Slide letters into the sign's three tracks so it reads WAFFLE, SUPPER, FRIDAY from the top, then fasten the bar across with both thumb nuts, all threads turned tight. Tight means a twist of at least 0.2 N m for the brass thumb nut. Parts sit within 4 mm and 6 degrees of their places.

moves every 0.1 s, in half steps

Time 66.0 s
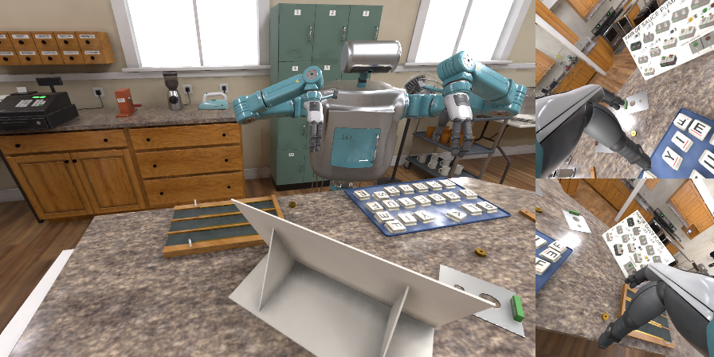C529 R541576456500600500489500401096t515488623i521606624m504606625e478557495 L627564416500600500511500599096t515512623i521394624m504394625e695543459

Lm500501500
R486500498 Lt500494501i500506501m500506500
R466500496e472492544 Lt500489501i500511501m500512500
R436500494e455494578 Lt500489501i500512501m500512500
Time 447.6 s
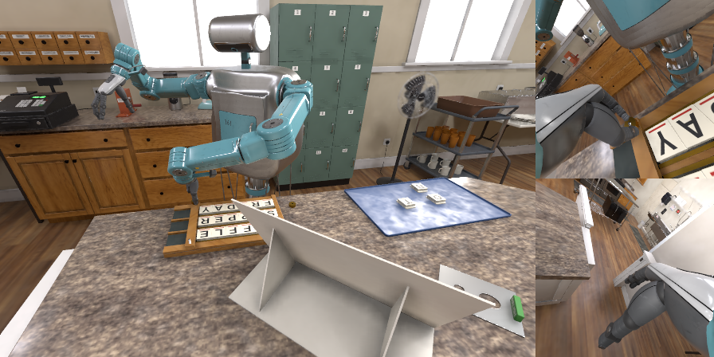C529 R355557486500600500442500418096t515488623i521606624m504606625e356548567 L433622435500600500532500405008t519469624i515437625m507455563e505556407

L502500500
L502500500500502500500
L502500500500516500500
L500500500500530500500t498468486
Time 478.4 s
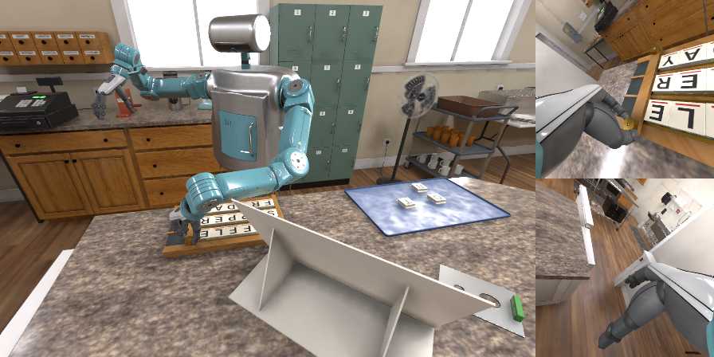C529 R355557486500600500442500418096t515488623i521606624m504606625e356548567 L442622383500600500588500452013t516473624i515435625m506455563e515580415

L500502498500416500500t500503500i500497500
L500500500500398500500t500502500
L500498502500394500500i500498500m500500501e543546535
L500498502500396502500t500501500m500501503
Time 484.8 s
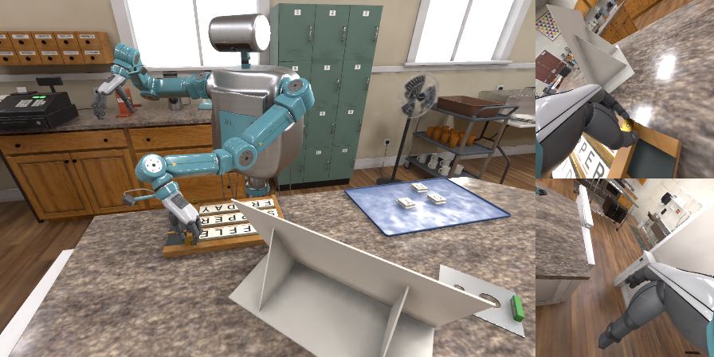C529 R355557486500600500442500418096t515488623i521606624m504606625e356547567 L443622383500600500408500539015t515476624i515434625m506457574e475581440

L500500502500498498500t501492499i501508498m500499499
L498500502500532500500t500501501i500501500m500499500
L500500500500568502500t500497501i500501500e561574502
L500500500500592500500t500491498i501512497m500500499e599578476
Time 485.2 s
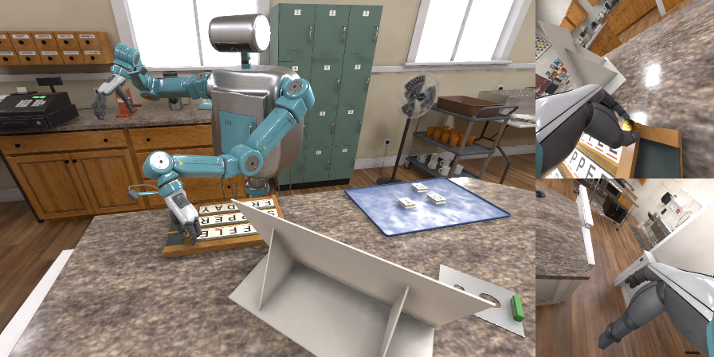C529 R355557487500600500442500418096t515488623i521606624m504606625e356548567 L442622383499600500425500566013t515474625i515437625m506456574e480587441

L499504504500602498500t502477492i504524491m500500497e611562464
L499504504502604500500t502474490i505526489
L499502504502604500500t501480493i504521492m500500497
L502502502502602500500t500483495i503518493m500500497e595522477
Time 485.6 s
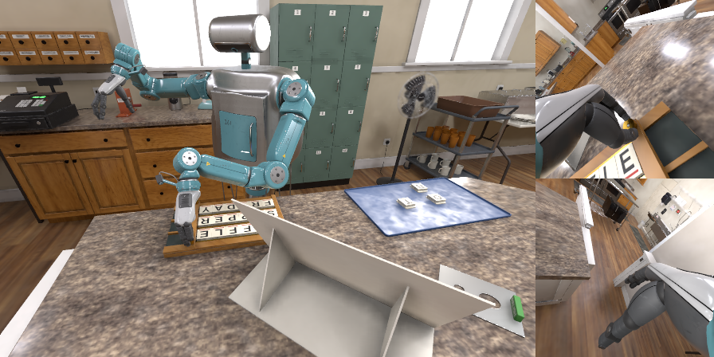C529 R355557486500600500442500418096t515488623i521606624m504606625e356548567 L442622383500600499491501600009t516471624i517438625m507456570e502598434

L502502502502602500500t499486496i502517494m500500497e588514480
L502502502502602500500t500488497i501514495m500500497
L502502500502602500500t499491497i502512496m500500497
L504502501502602500500t499493498i502511497m500500497
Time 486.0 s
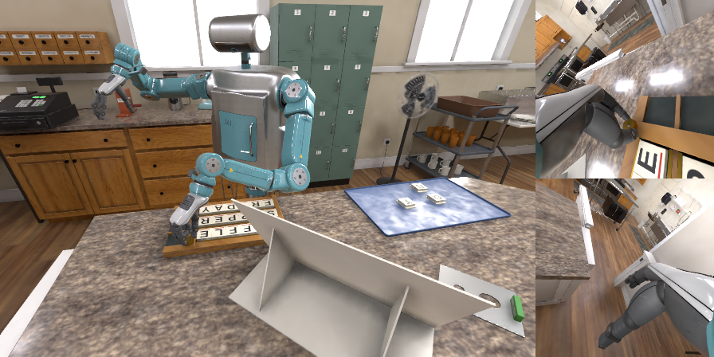C529 R355557487500600500442500418096t515488623i521606624m504606625e356548567 L442622383501600500562500579010t516472624i516438625m507456566e519598429

L504502501502602500500m500500497
L504502499502602500500t499490498i502514496m500500497
L504502499502602500500t499489497i502515495m500499498
L505502497502602500500
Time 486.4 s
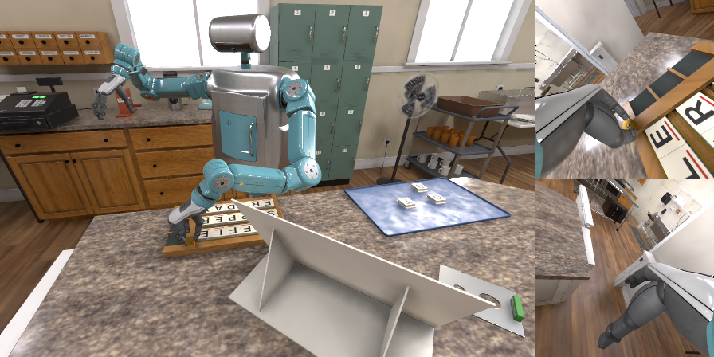C529 R355557487500600500442500418096t515488623i521606624m504606625e356548567 L442622384501600500599499515010t516471624i515438625m507455563e526591421

L505502497502602500500t500490498i502514496
L503502496502596500500t500494499i502509498
L503500494502578500500t500498500i500502500
L503500494500554500500t499500500i500499500
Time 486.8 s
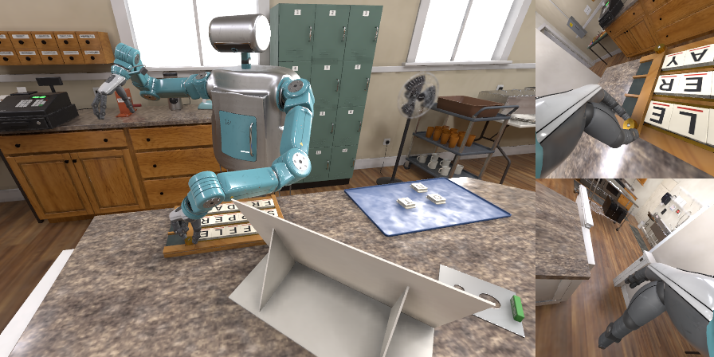C529 R355557487500600500442500418096t515488623i521606624m504606625e356548567 L442622384500600500588500453012t517472624i515436626m507455563e516581415

L503502496500516500500t499501500i500499500
L500502498500476500500t499502499i500499499
L502500498500436500500t500503499i500499499
L502500500500408500500t500503500i500497500
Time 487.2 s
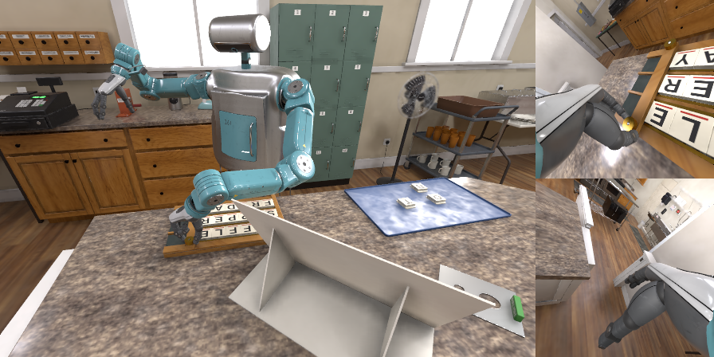C529 R355557486500600500442500418096t515488623i521606624m504606625e356548567 L443622383501600500595499470014t516474623i515434625m507455563e520583416

L500500500500396500500t500501500i500497500e553548533
L498500500500394502500
L498498500500394502500m500501501
L498498500500394502500t500501501i500498500m500501505
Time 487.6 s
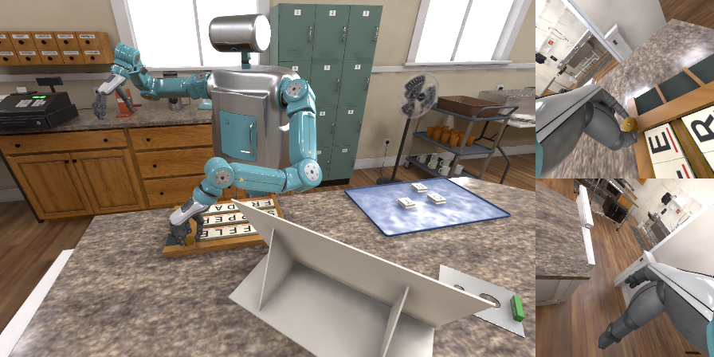C529 R355557486500600500442500418096t515488623i521606624m504606625e356548567 L443622383500600500589500545017t516475623i515431625m507455563e527593423

L500500500500394500500m500500506
L500500500500394500500i500499500m500500506
L498500500500394500500m500500506
L498502502500394498500
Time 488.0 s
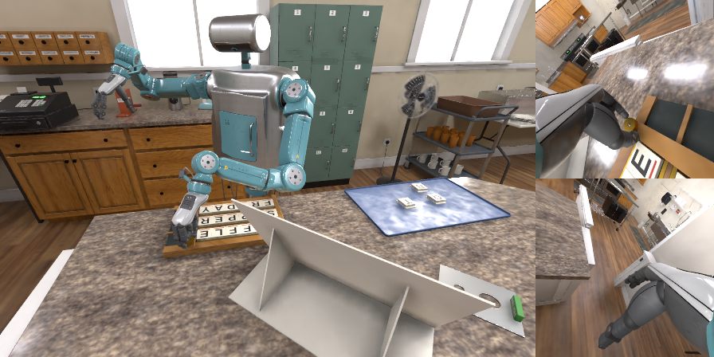C529 R355557486500600500442500418096t515488623i521606624m504606625e356548567 L443622383499600500532500595019t516476624i515430625m507456571e516599430

L498502502500394498500m499501503
L500500502500396498500m499500502
L500500502500396498500m500500501
L498498500500396498500
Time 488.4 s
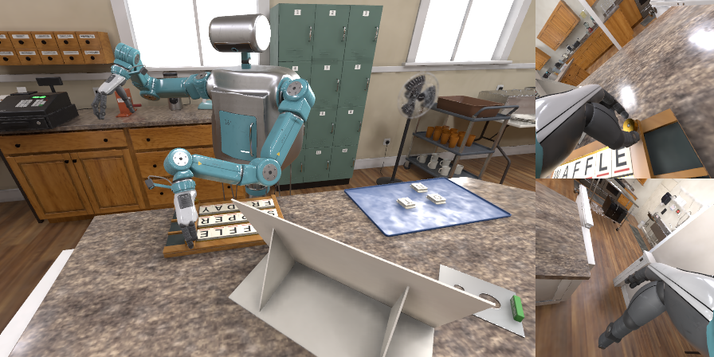C529 R355557486500600500442500418096t515488623i521606624m504606625e356548567 L443622383498600500448499585018t516476624i515430625m506456574e496595436

L498498500500400498500t500494499i500505499e390440529
L500500502502408498500t500496500i500503500e396428531
L499504508503430496500t499500500i500504500
L497502506501454496500i500503500e458444497
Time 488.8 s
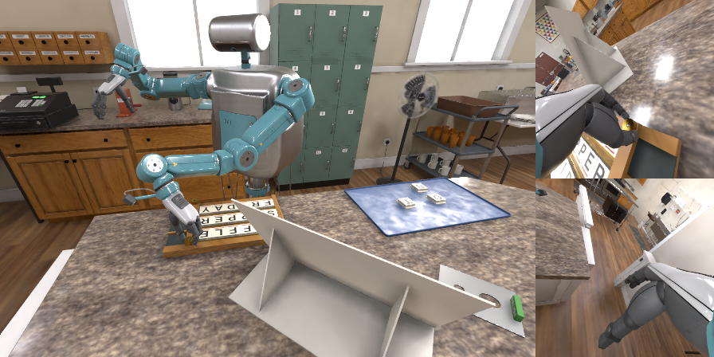C529 R355557487500600500442500418096t515488623i521606624m504606625e356547567 L442622383499600500410499544014t515474624i515433625m507456574e476581440

L500500502500490498500t499500500i500502500
L500500502500524500500t501489498i501507498m500500499
L500500500500558500500t500498500i499500500m500500501e555562501
L500498500500586500500t500498500i500501500e591572478
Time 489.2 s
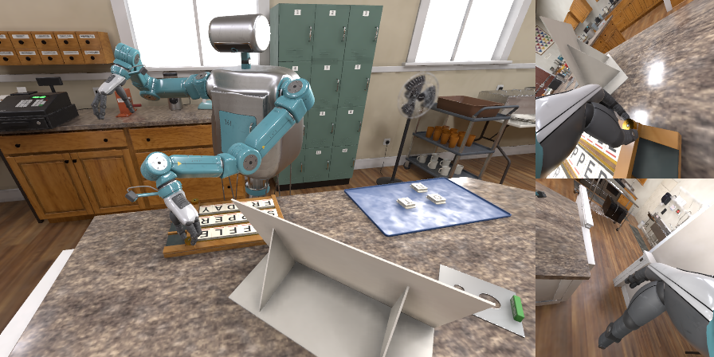C529 R355557487500600500442500418096t515488623i521606624m504606625e356548567 L442622383500600500421500562012t516473624i515435625m507456574e479585441

L500502500500600500500t501486496i502513496m500500498e611564464
L501504504502604498500t502474491i504524491
L501504504502604498500t502472489i504523490m500500497e601540476
L504502503502602500500t500474490i504522491m500500497
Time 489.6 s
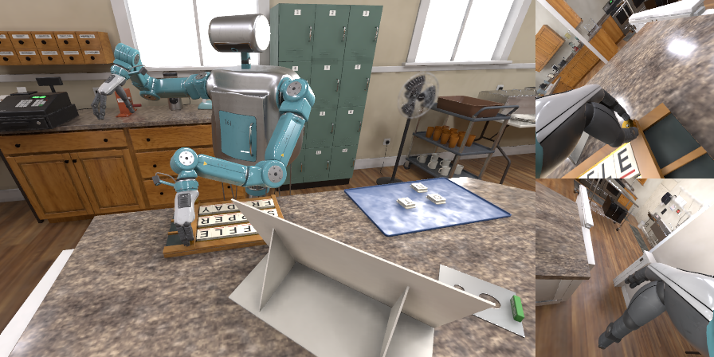C529 R355557486500600500442500418096t515488623i521606624m504606625e356548567 L442622383500600500485500599007t518469624i517438624m507456571e500597435

L506502501502602500500t499477492m500500497
L504502499500602500500t499478493i501521492m500500497
L504502499500602500500t500479493m500500497
L505502497502602500500t501479493i499519493m500500497
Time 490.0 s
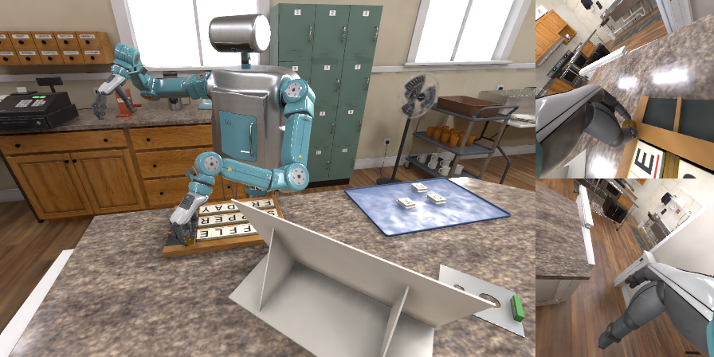C529 R355557487500600500442500418096t515488623i521606624m504606625e356548567 L442622384500600500557500582007t516469624i518438625m507456567e518598429

L505502497502602500500t501482494i500517494m500500497
L505502495500602500500t501485495i501514495m500500497
L505504495500602500500t500488496i501512496m500500497
L505502495502602500500t498489497i501510497m500499498e491460466
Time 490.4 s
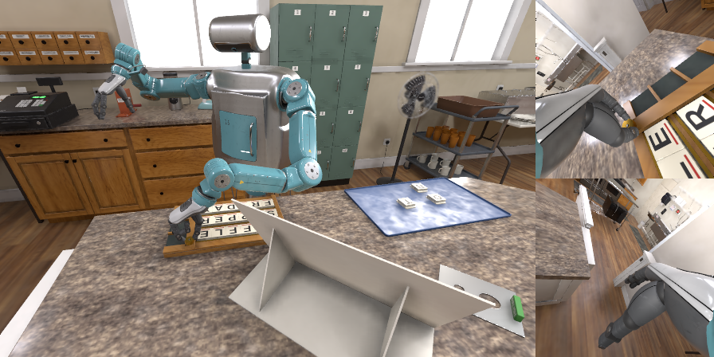C529 R355557487500600500442500418096t515488623i521606624m504606625e356548567 L442622384501600499598500521008t519470624i516438625m507456564e527591421

L505502493502602500500t497490497
L503502492502600500500t498492498i501508498
L501502494500584500500t499497499i500503499
L501500494500564502500t500500499i500499500m500501500
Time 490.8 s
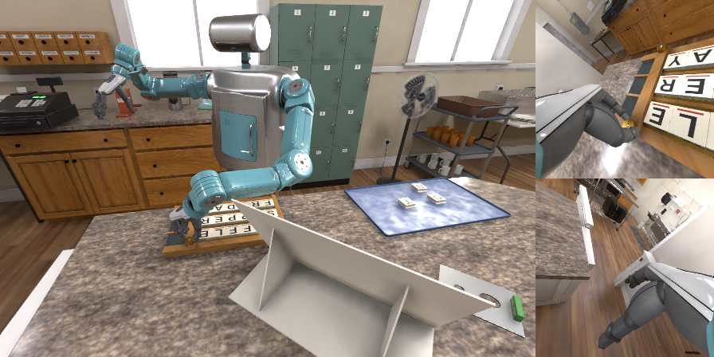C529 R355557487500600500442500418096t515488623i521606624m504606625e356548567 L442622384500600500590500456010t520471624i515437625m507455563e518582415

L501500494500538500500t499501500
Lt498502500i500499500
Lt498502500i500499500
L500500500502500500500t499503500i500497500
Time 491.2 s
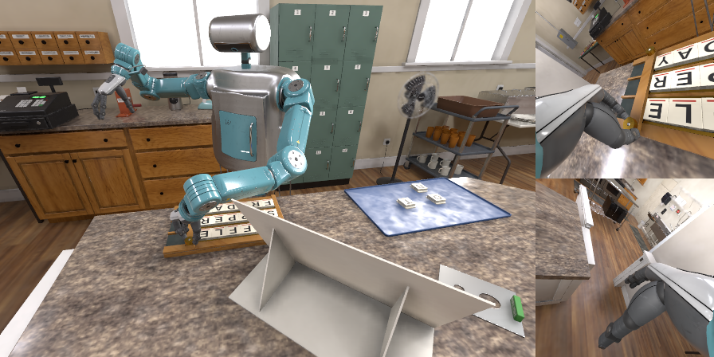C529 R355557486500600500442500418096t515488623i521606624m504606625e356548567 L442622383500600500584500446013t519473624i515434625m507456563e513579414

hold
L500500500500500500500t500502500m500500501
Lt499502500i500499500m500500506
Lt498502500i500499500m500500507
